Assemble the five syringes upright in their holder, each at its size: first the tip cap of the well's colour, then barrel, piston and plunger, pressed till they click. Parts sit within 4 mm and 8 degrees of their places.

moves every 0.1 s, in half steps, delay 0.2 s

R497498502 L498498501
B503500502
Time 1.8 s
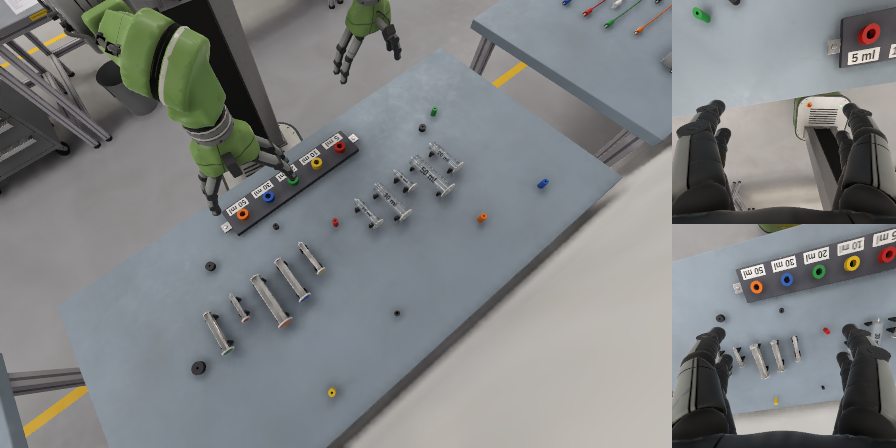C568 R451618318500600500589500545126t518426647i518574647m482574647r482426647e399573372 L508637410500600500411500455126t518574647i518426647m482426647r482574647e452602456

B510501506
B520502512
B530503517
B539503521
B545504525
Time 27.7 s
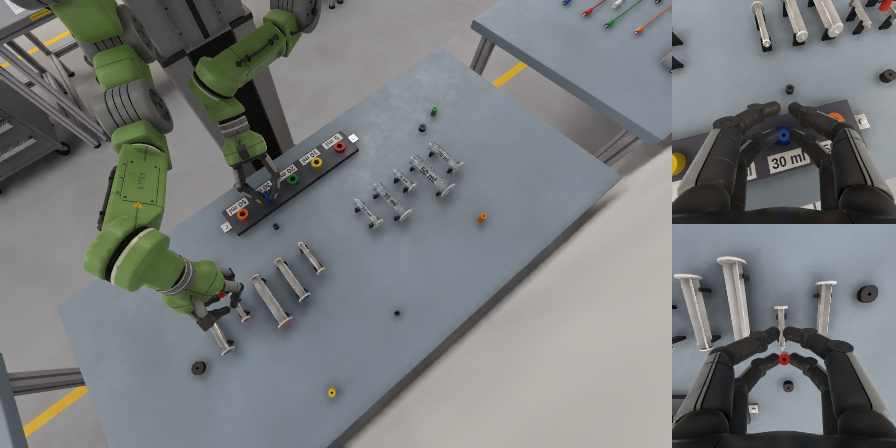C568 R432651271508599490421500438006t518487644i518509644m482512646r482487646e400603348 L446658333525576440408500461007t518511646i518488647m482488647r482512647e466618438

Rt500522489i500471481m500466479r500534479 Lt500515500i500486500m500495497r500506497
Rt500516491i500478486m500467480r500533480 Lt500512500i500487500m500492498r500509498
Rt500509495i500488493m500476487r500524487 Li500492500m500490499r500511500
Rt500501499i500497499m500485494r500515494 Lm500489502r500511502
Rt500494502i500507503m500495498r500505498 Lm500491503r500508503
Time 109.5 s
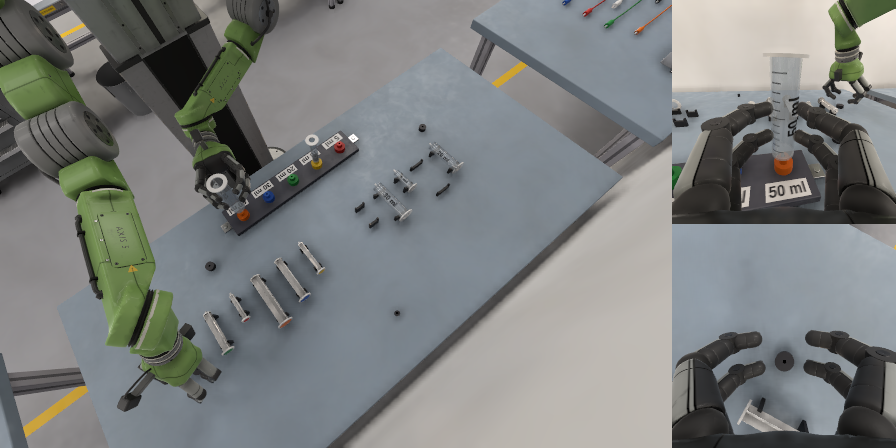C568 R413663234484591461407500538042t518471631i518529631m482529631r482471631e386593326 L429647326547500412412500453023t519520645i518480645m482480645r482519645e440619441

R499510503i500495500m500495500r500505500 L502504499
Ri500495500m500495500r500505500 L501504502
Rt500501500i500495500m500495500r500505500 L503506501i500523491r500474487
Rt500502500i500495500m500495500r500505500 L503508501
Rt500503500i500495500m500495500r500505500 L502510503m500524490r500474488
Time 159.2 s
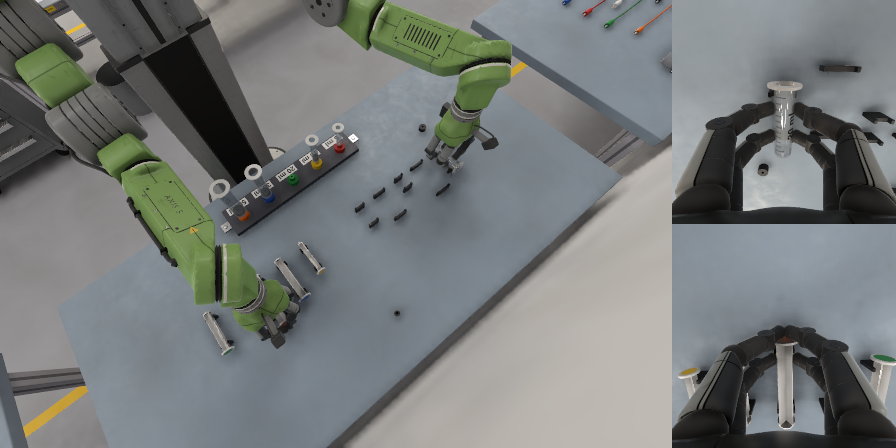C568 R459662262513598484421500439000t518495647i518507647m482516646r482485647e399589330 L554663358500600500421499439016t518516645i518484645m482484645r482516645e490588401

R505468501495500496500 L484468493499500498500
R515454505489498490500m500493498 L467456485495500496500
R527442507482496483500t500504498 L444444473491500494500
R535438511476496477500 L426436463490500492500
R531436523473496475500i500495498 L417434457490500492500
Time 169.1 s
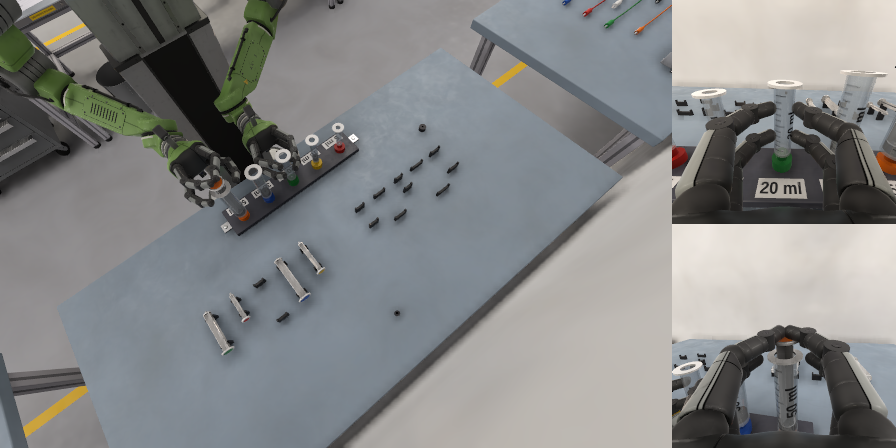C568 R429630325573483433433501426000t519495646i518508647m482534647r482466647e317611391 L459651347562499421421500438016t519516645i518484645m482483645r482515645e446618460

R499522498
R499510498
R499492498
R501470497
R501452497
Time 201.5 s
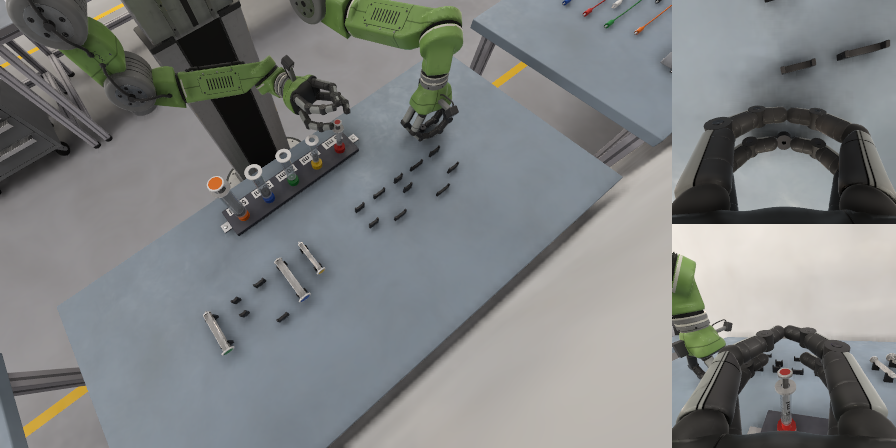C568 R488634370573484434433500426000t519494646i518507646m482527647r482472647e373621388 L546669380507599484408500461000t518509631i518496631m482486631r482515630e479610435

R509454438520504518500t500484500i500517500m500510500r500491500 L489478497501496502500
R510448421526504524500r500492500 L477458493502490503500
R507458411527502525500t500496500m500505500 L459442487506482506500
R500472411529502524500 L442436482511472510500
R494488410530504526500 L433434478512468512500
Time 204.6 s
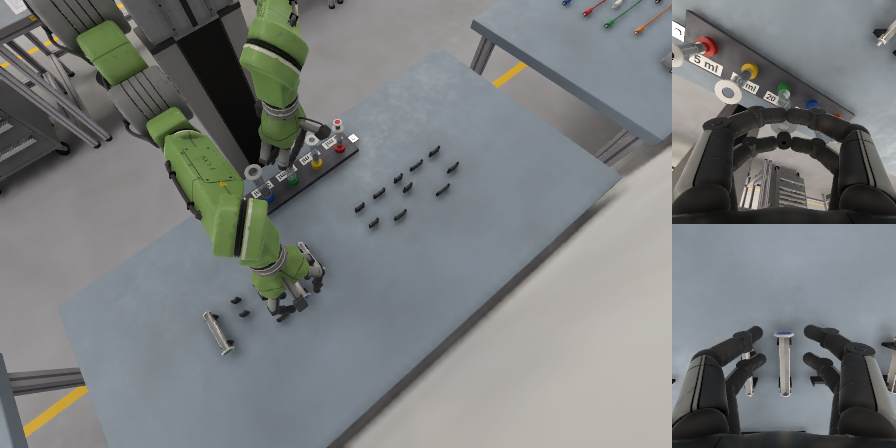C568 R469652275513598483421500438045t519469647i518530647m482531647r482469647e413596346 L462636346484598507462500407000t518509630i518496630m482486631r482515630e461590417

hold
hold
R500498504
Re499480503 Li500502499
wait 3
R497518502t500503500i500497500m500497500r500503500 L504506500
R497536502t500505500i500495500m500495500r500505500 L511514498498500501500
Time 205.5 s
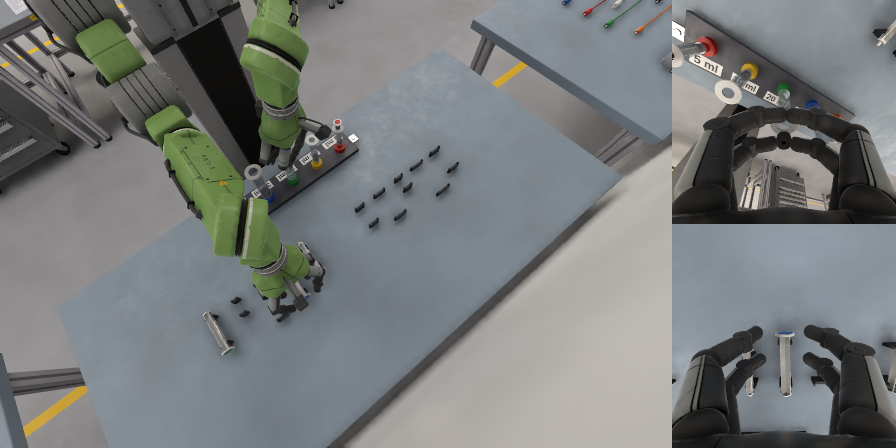C568 R469652275513598483421500438045t519469647i518530647m482531647r482469647e413595346 L462636346484598507462500407000t518509630i518496630m482486631r482515630e461590417

R498540504t500505500i500495500m500495500r500505500 L509514499
R499530503499500498500t500505500i500495500m500495500r500505500 L505508501
R499520503t500505500i500495500m500495500r500505500
R497510502t500505500i500495500m500495500r500505500 L499502503
R499502503t500505500i500495500m500495500r500505500 L501502502t500499500
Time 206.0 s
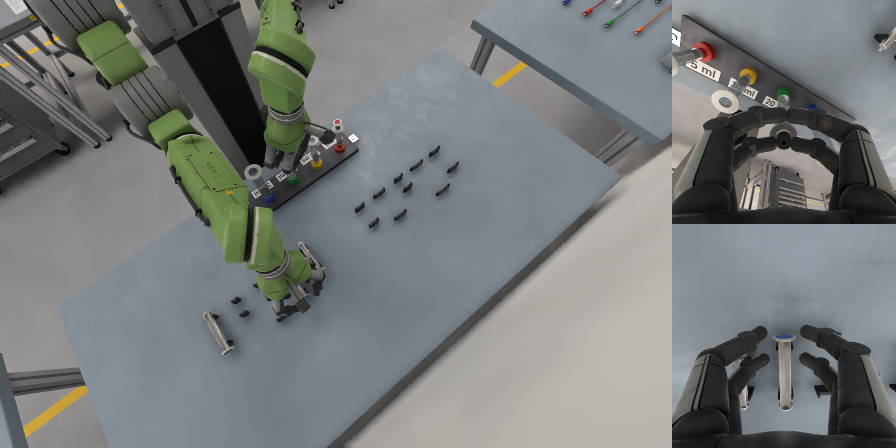C568 R469660275513598483421500438034t519475647i518525647m482526647r482475647e413597347 L464639345483598506462499407000t518509630i518496630m482486631r482515630e462591416

Rt500505500i500495500m500495500r500505500 L504502500499500498500
Rt500505500i500495500m500495500r500505500 L503498501495500489500t500499499
Rt500505500i500495500m500495500r500505500 L499498503492500479500
Rt500505500i500495500m500495500r500505500 L496496505489500474500
Rt500505500i500494500m500495500r500505500 L496496505489500474500
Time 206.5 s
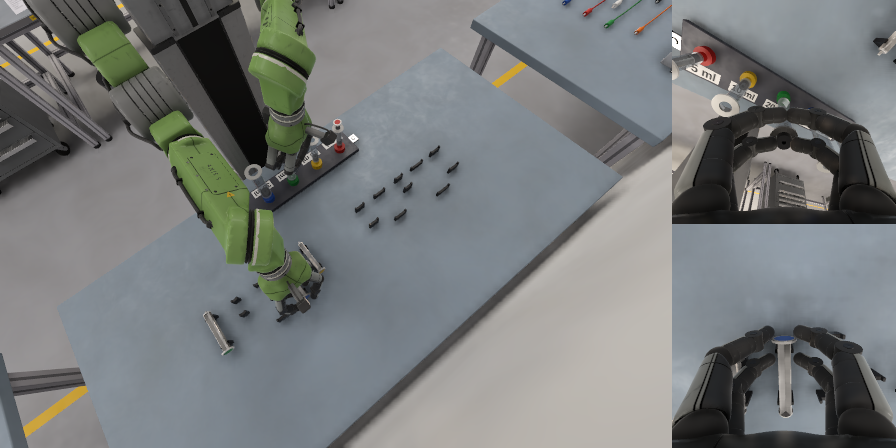C568 R469662275513598483421500438019t519483647i518518647m482518647r482482647e413597347 L465639345486599505462500407000t518509630i518496630m482486631r482515630e461592417

Rt500505500i500494500m500495500r500506500 L495496503490500476500
Rt500505500i500494500m500499500r500501500 L495498503492500479500
Rt500505500i500494500 L498498504494500487500
Rt500505500i500494500
Rt500505497i500492495m500488495r500512495
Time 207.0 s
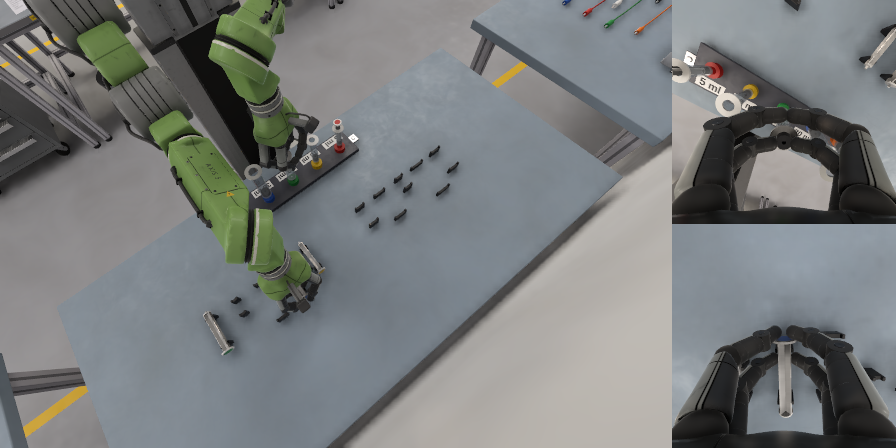C568 R469662275513598483421500438004t519490647i518511647m482514648r482486648e413597347 L464639345507600496462499407000t518509630i518496630m482486631r482515630e457595422

Rt500513492i500480488m500476488r500525488
Rt500507495i500488493m500484493r500516493
Rt500501499i500498499m500493498r500507498
Rt500499500i500499499 Lt500500499i500500499m500502499r500497499
R498496501m500493498 Lt500506501i500492501m500498500r500502500
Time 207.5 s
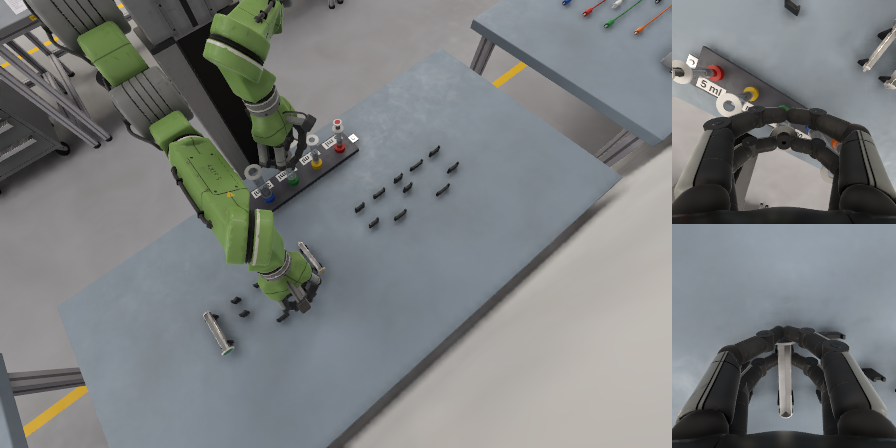C568 R469662275513598483421500438000t519494646i518506646m482513647r482488647e413597347 L464639345511599495462499407000t518509630i518496630m482486631r482515630e456595423

R498492501 Lt500513502i500483501m500493500r500507500
R499486503t500501499 Lt500514501i500481501m500492500r500508500
R500474504499500498500t500502499 L499498503i500487500m500493500
R500456507495500496500
R502442515488500491500i500497499 L509494499
R507432526479500485500 L530490491t500499500
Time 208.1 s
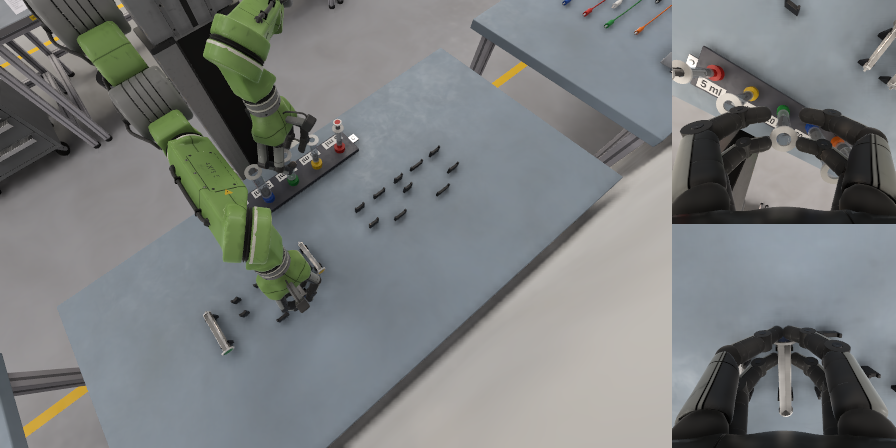C568 R469659275514598483421500438000t519493645i518506645m482514647r482487647e412597347 L464639345511599495462499407029t518523631i518478631m482478631r482522630e456595423

R508428533473500479500 L552482482
R508430533470500478500 L573474474i500501500
R509434534469500477500 L589470476
R506438536469500477500 L594470485499502498500
R502442541469500477500 L593470499499504498500
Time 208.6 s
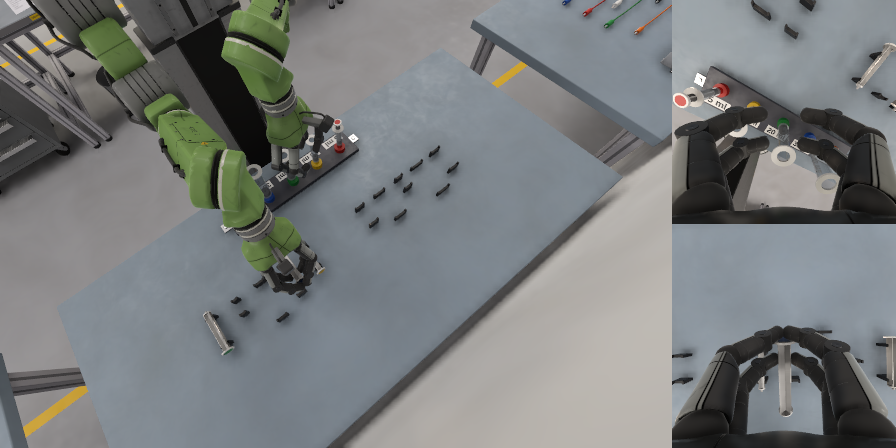C568 R470641281528589464421500438000t519493645i518506645m482514647r482487647e404605360 L474635341510599495462499407031t518523631i518476631m482476631r482523630e460592418

R498444546469500477500 L593470511499506498500
R493448554469500477500 L590466517499506498500
R489452558469500477500 L590462520499506498500
R484458562471500476500 L590466520499506498500
R480464566471500476500 L590472517501506497500
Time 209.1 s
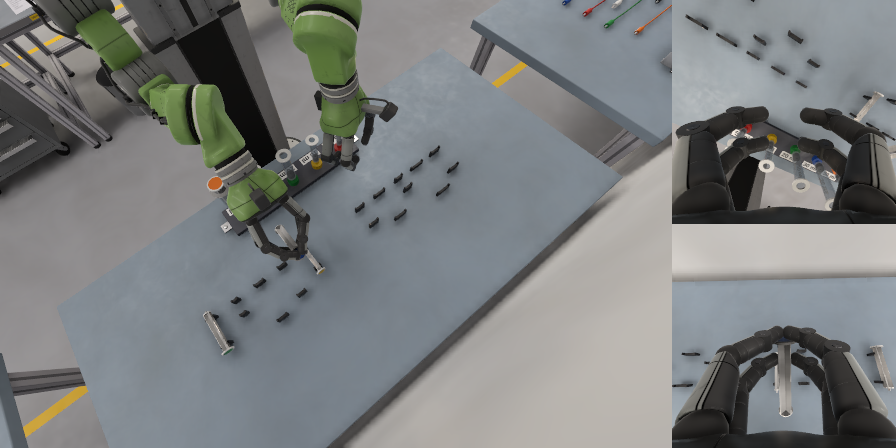C568 R471627290543570444421499439000t519493645i518506645m482514647r482487647e392612377 L498628340510599495459499409030t518523631i518477631m482476631r482523630e469586414

R476466571468500475500 L582482515501506497500
R470470574468500475500 L567492513499504498500
R466472579468500475500 L549496512
R464474583469500477500 L531498509499502498500
R461476585469498477500 L515498505
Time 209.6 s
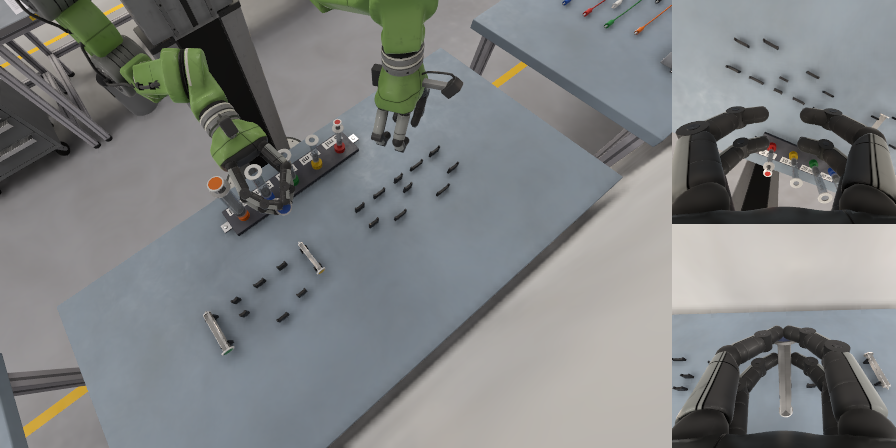C568 R466614308556539427421500439000t519493645i518506645m482514647r482487647e370616396 L523622345510599494454499411030t518523631i518477631m482476631r482523630e479581412

R454480586468498475500
R451486577473498479500 L500498500
R449496559480498486500
R456504536488500491500
R468504520
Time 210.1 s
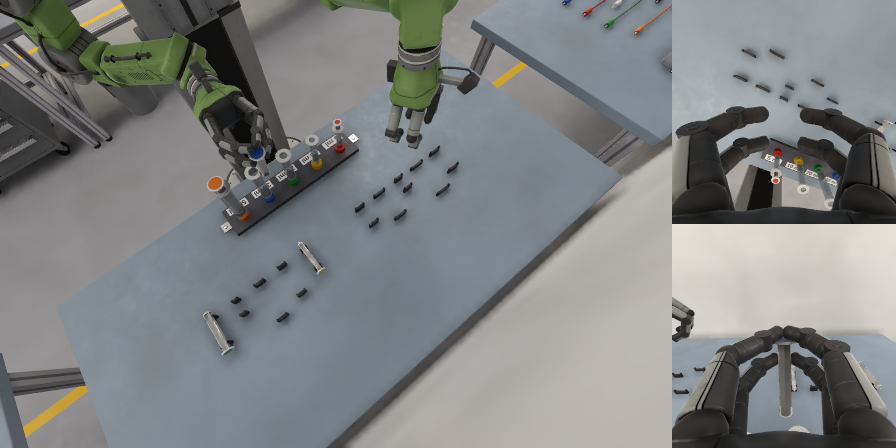C568 R454607330561506421421500439000t519493645i518506645m482514647r482487647e342611400 L527621346511599493453499412030t518523631i518477631m482476631r482523630e481581412

R479504508496500498500
R488502503
R494500501
hold
hold
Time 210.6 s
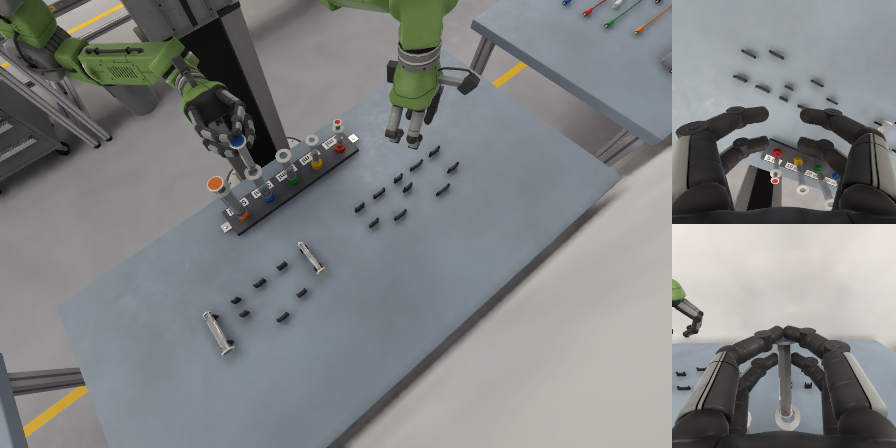C568 R446608334561499421421499439000t519493645i518506645m482514647r482487647e332606399 L527621345511599493453499412030t518523631i518477631m482476631r482523630e481581412

hold
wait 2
R501508497503500501500
R503516493504498502500
R502514496
R499510503501500502500
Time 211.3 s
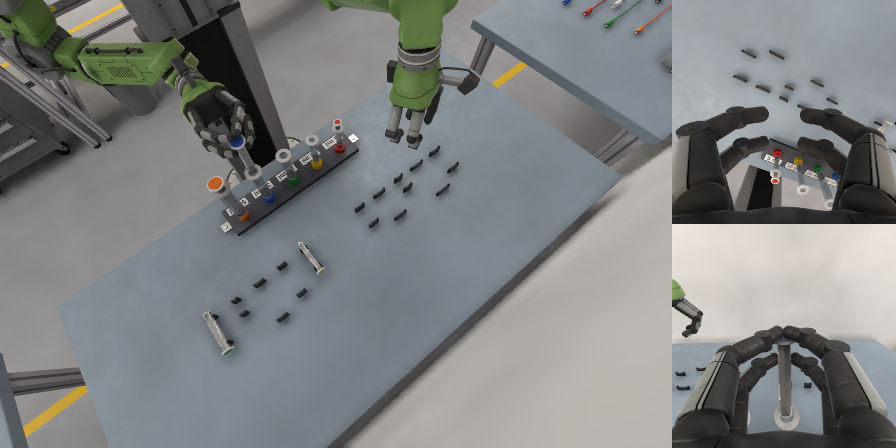C568 R446609334561500421421500439000t519493645i518506645m482514647r482487647e333606400 L527621345511599493453499412030t518523631i518477631m482476631r482523630e481581412

R498508504
R498506501
R498506501495500496500
R496508505490500492500
R491512512487500489500
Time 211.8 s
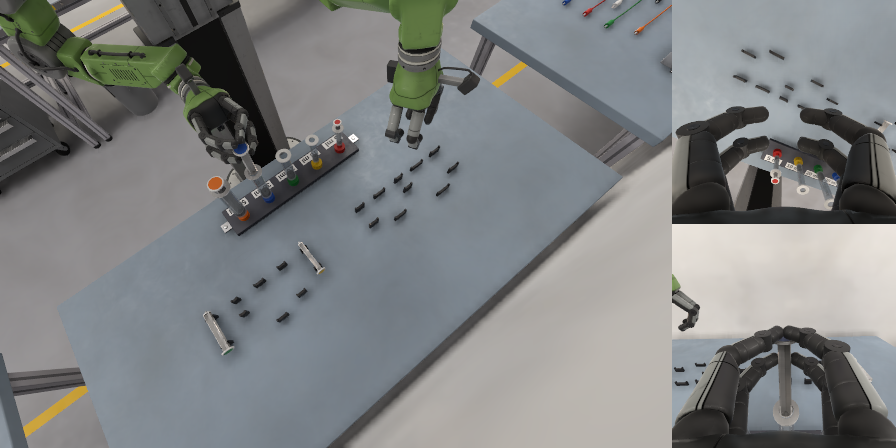C568 R446612333562502421421499438000t519493645i518506645m482514647r482487647e333607401 L527621345511599493453499412030t518523631i518477631m482476631r482523630e481581412

R489518516484500489500
R489526516483500487500
R489534516485500488500
R493540511490500492500
R499542505
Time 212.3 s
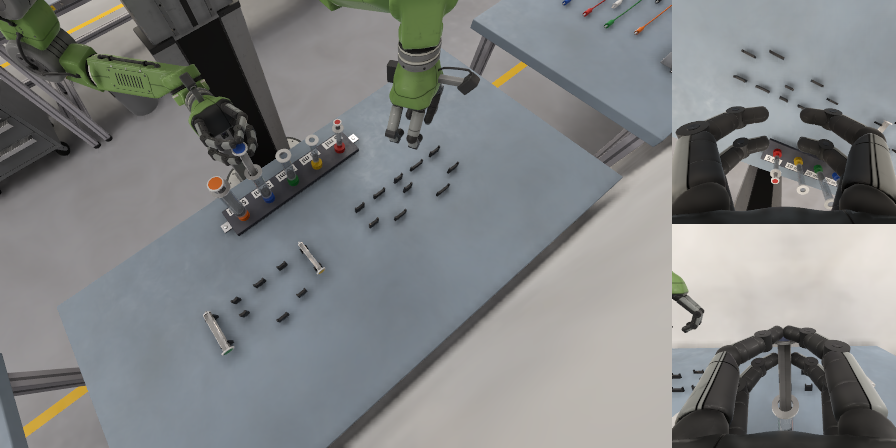C568 R444616336561486422421499438000t519493645i518506645m482514647r482487647e332607399 L527621345511599493453499412030t518523631i518477631m482476631r482523630e481581412

R501540502
R501536502
R498526501
R498516501
R499508503
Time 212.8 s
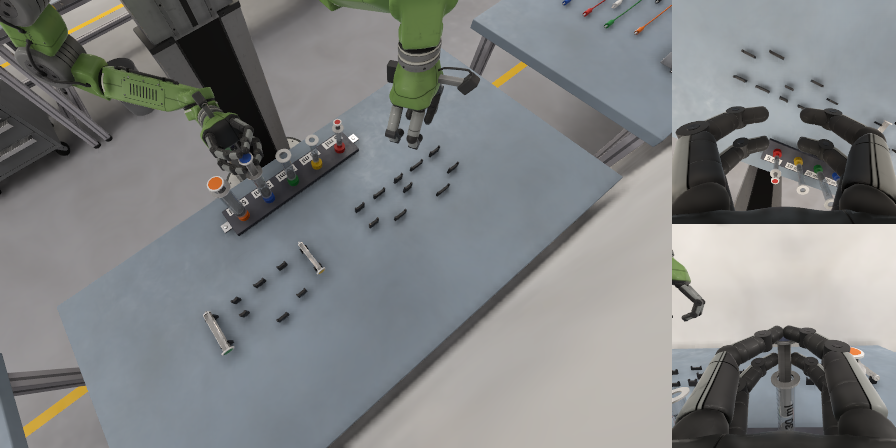C568 R444627337561481423421500438000t519493645i518506645m482514647r482487647e335610397 L527621345511599493453499412030t518523631i518477631m482476631r482523630e481581412

hold
hold
hold
Rm500508500r500492500
Rm500506499r500494499
Rm500506499r500494499
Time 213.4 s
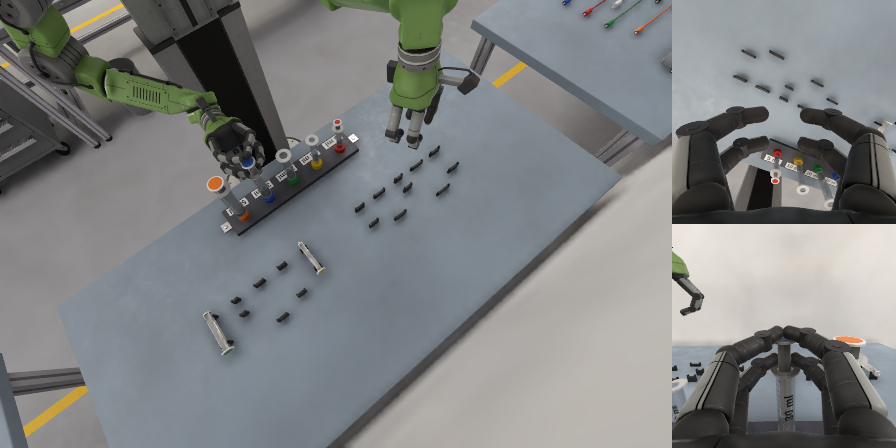C568 R444629337561481423421499438000t519493645i518506645m482514647r482487647e336610397 L527621345511599493453499412030t518523631i518477631m482476631r482523630e481581412

Rm500508500r500492500
Rm500510501r500490501
Rm500511501r500489501
hold
Rr500495500
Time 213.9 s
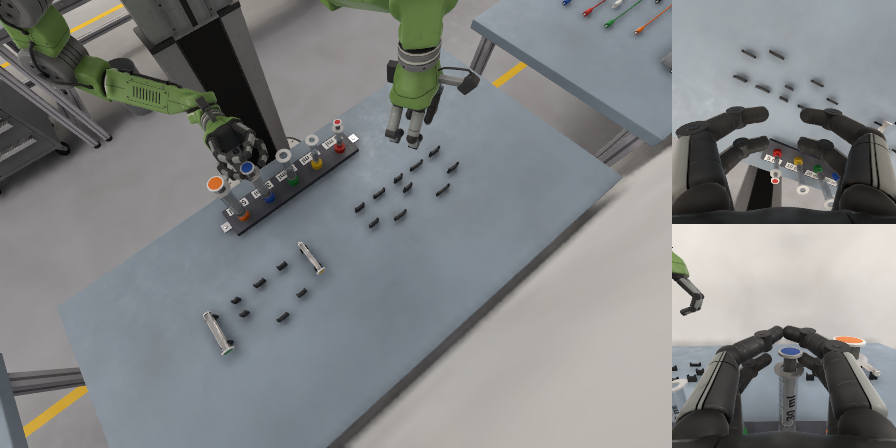C568 R444629337561481423421499438000t519493646i518506645m482526647r482475647e336610397 L527621345511599493453499412030t518523631i518477631m482476631r482523630e481581412

Rm500502500
hold
Rr500499499
hold
Rm500501500
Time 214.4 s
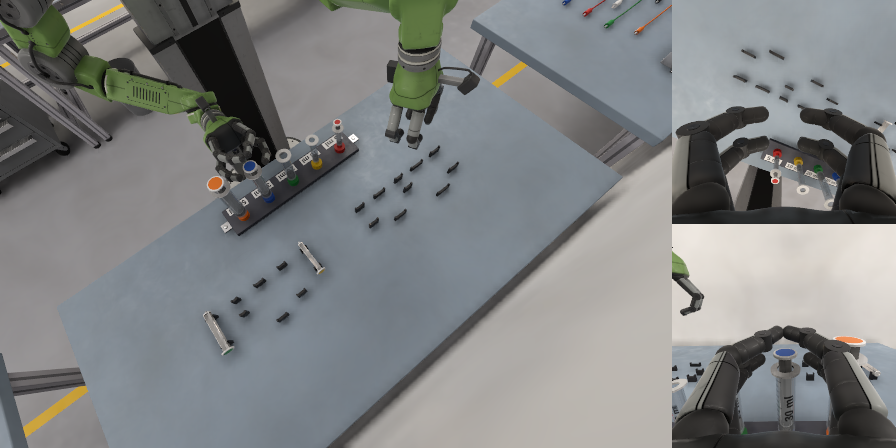C568 R444629337561481423421499438000t519493646i518506645m482532647r482468647e336610397 L527621345511599493453499412030t518523631i518477631m482476631r482523630e481581412

R498500501r500499500
R501510497
R501520495
R501520495
R502518499
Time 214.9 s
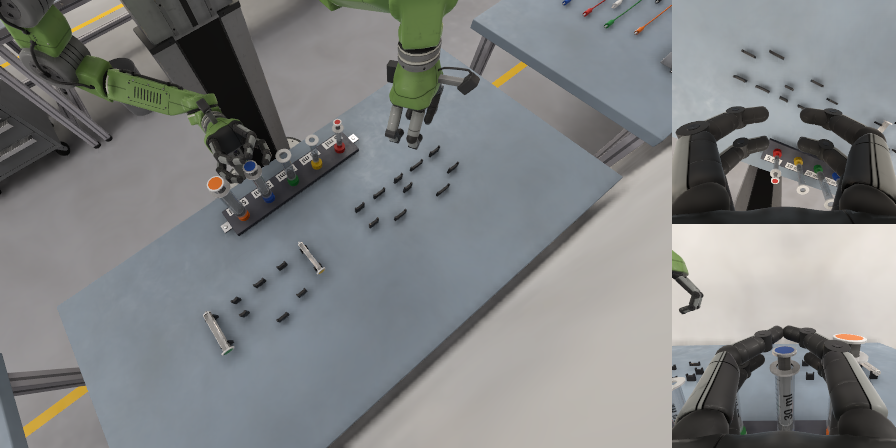C568 R444630336561481423421499438000t519493646i518506645m482532647r482468646e337611397 L527621345511599493453499412030t518523631i518477631m482476631r482523630e481581412

R498518501
R499518503
R498520501
R497524502
R496524500
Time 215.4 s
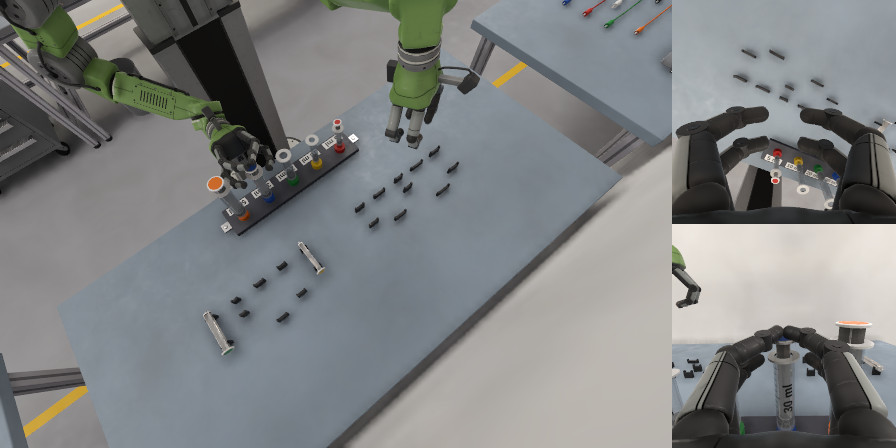C568 R445634336560480423421500438000t519493646i518506646m482532647r482468646e339612398 L527621346511599493453499412030t518523631i518477631m482476631r482523630e481581412

R495520499
R495506499
R496488500
R497468499
R498450501
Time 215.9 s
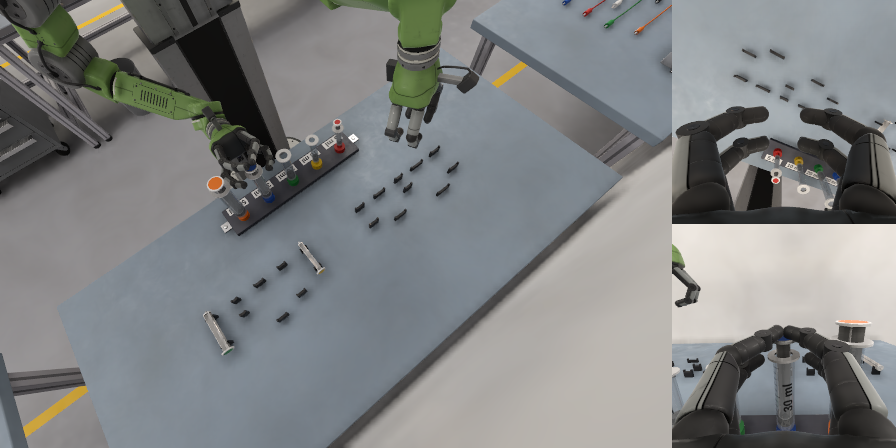C568 R444635336560480423421500438000t519493646i518507646m482532647r482468646e340612398 L527621346511599493453499412030t518523631i518477631m482476631r482523630e481581412

R498446504
R499454505
R498474504
hold
hold
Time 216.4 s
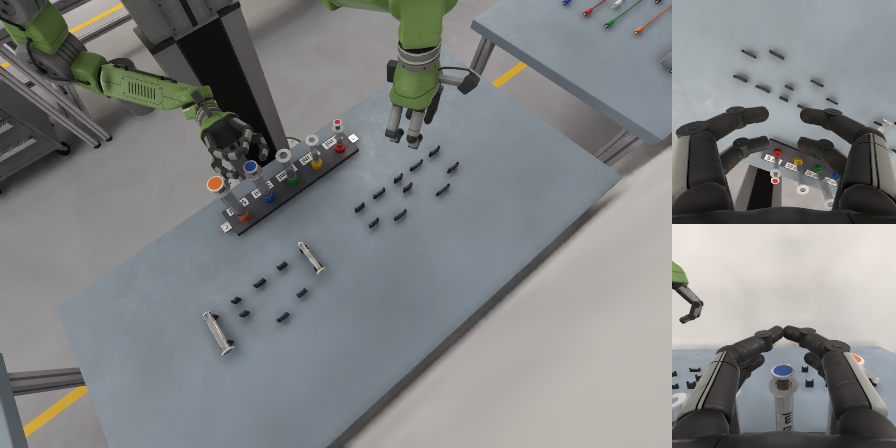C568 R444623336561481423421500438000t519493646i518506646m482532647r482468646e335609399 L527621345511599493453499412030t518523631i518477631m482476631r482523630e481581412

hold
hold
R499498503
R502488499t500485501i500516501m500490499r500510500
R504470491503500501500t500482501i500522501m500496499r500504500
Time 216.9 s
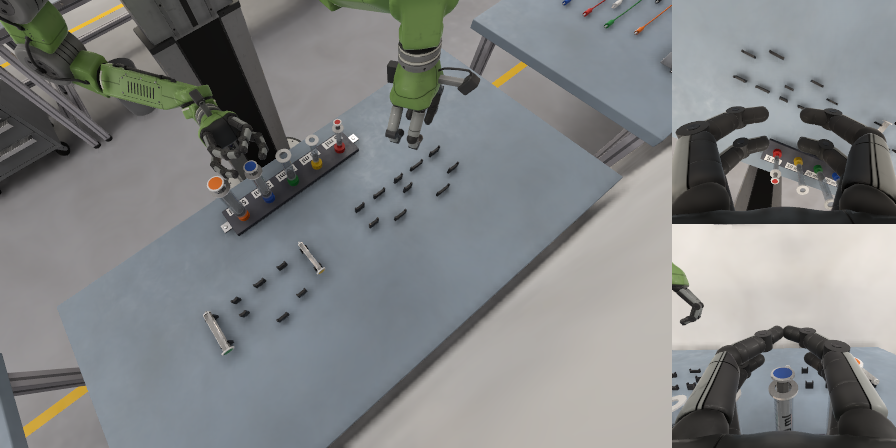C568 R444623335560481423421499438000t519493646i518506646m482532647r482468646e335609399 L527621345511599493453499412030t518523631i518477631m482476631r482523630e481581412

R512462469509500506500t500481501i500521501m500498500r500501500
R524462443517500513500m500502500r500498500
R530468430519500516500
R526474439517500513500
R522480451513500511500
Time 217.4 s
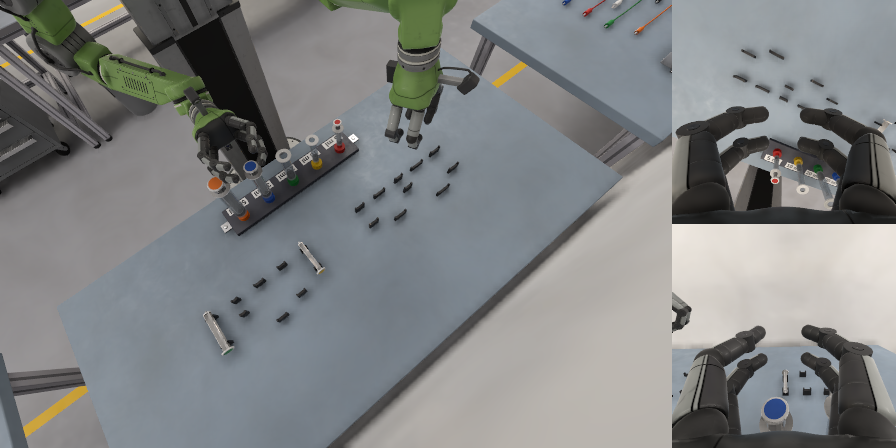C568 R448616326561492421421500439041t519472647i518528647m482528647r482471647e339610406 L527621345511599493453499412030t518523631i518477631m482476631r482523630e481581412

R520484455513498511500
R517486455513498511500
R518484454513500511500
R520486455513500511500
R520488455513500511500
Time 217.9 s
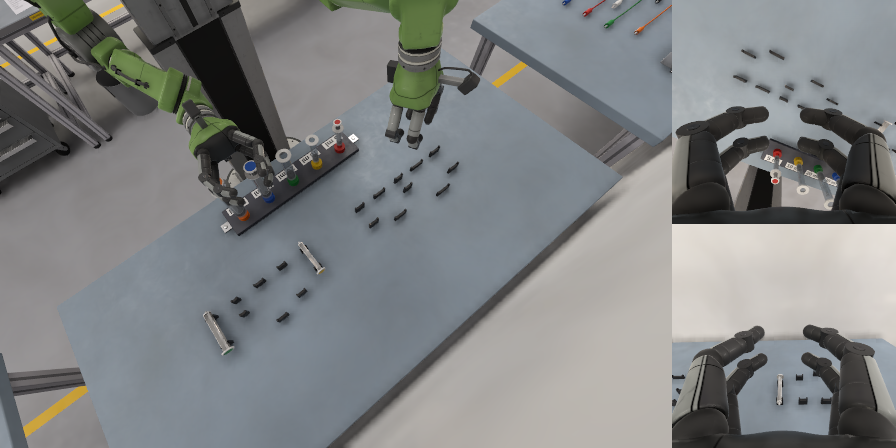C568 R454612312561508421421500439043t519471647i518529647m482529647r482471647e353610409 L527621345511599493453499412030t518523631i518477631m482476631r482523630e481581412

R520488455513500511500
R521488454513500511500
R518488454515500512500
R518488454515500512500
R517488455513500511500
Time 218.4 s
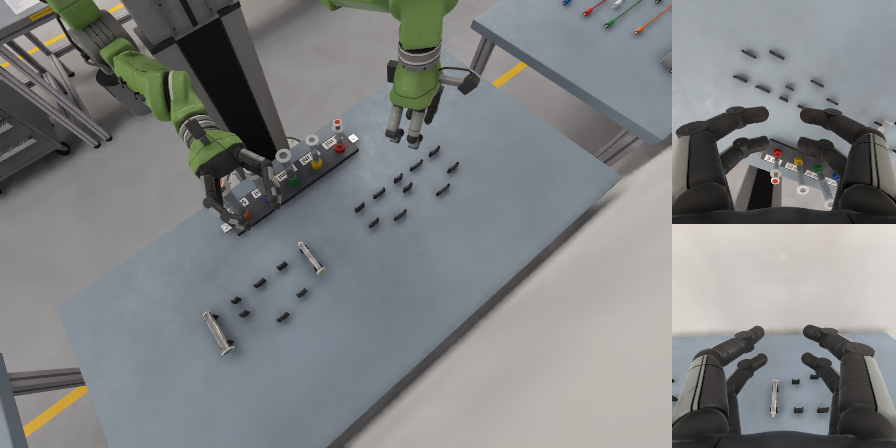C568 R460609299560523423421500439043t519471647i518529647m482529647r482471647e366607402 L527621345511599493453499412030t518523631i518477631m482476631r482523630e481581412

R516490453513500511500
R514494454516500511500
R512496455516500511500
R513496448517500513500
R511502434523500519500
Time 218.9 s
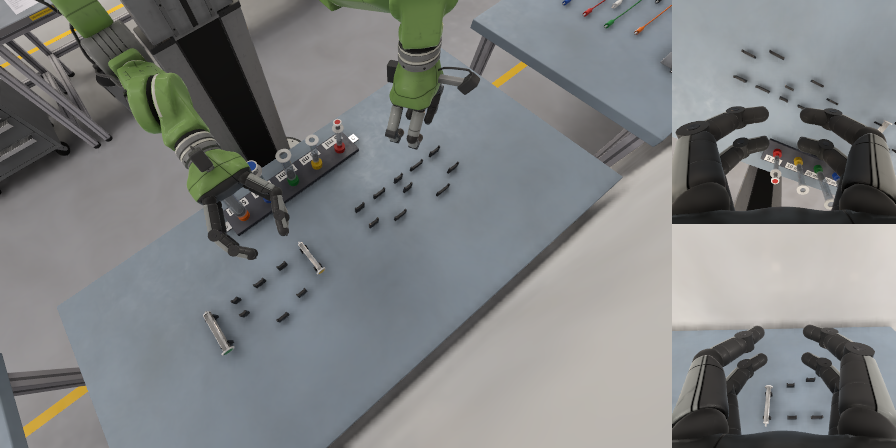C568 R464608286557539427421500438043t519471647i518529647m482529647r482471647e379605389 L527621345511599493453499412030t518523631i518477631m482476631r482523630e481581412

R506512426528500523500
R497524427529500524500
R483536438528502523500
R466552453530502522500
R453566465530500522500
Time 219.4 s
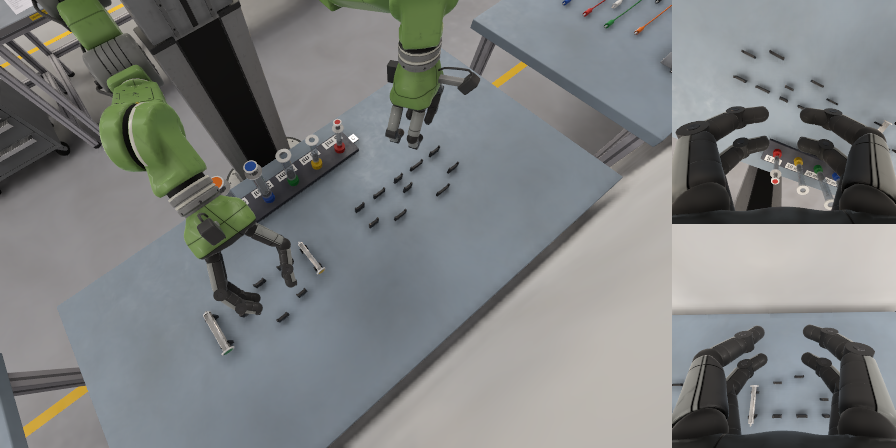C568 R466613268548564439421499438043t519471647i518529647m482529647r482471647e393598369 L527621345511599493453499412030t518523631i518477631m482476631r482523630e481581412

R444576473527500521500
R440580478524500520500
R437578478524500520500
R436574471527502521500
R432570469527502521500
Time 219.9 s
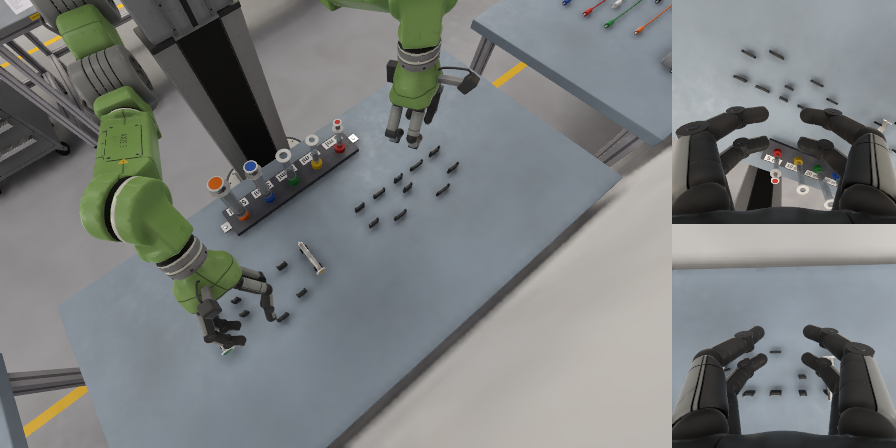C568 R452633259533585458421500438043t519471647i518529647m482529647r482471647e397592355 L527621345511599493453499412030t518523631i518477631m482476631r482523630e480581412

R434560468524500520500
R442546470520500518500
R452530475516500514500
R466518486510500508500
R479510492506500506500
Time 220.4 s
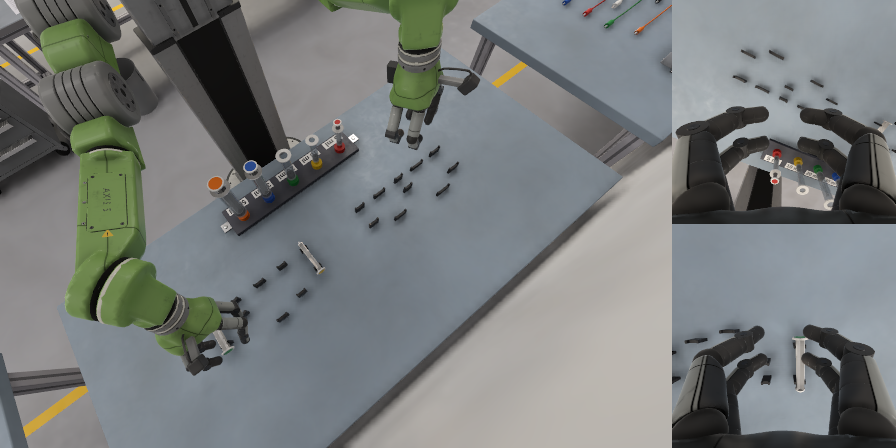C568 R435650251517596479421500438043t519471647i518529647m482529647r482471647e398586339 L527621345511599493453499412030t518523631i518477631m482476631r482523630e480581412

R488504496
hold
hold
R499498503
Re505486492
hold
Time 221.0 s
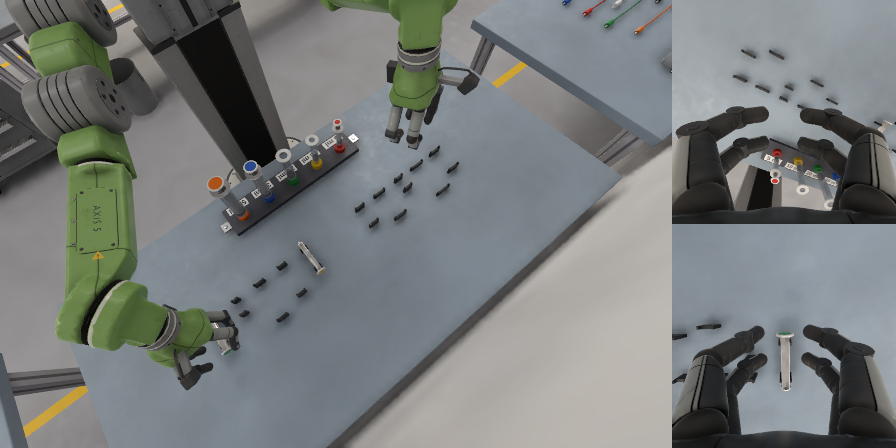C568 R431652249513598483421500438043t519471647i518529647m482529647r482471647e398582333 L527621345511599493453499412030t518523631i518477631m482476631r482523630e480581412

hold
R498516504501500502500t500502500i500498500m500498500r500502500
R498534504t500505500i500495500m500495500r500505500
R498538504t500505500i500495500
R498530504t500505500i500495500m500495500r500505500
